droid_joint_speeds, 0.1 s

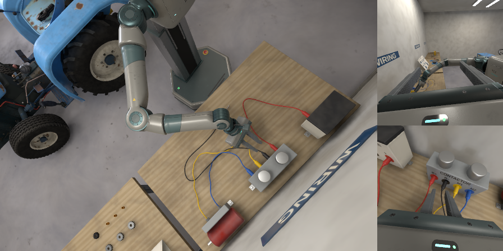R joints 71 53 -80 95 -127 55 42, 780 -349 98, 62 7 -78, 13 -99 1, 30. L joints 67 23 -10 98 -59 85 -16, 545 88 572, -18 -98 -7, -98 17 10, 128. Torso joints 783. Base. Camera 837 -505 1181, -33 4 -94, 77 59 -24

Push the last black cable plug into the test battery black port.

[-0.01, 0.42, -0.03, 0.23, 1.18, -0.34, -1.84, 0.76, 0.00, 0.00, 0.00, -0.01, 0.00, 0.00, -0.01, 0.00, 0.000, 0.000, 0.000, 0.00]
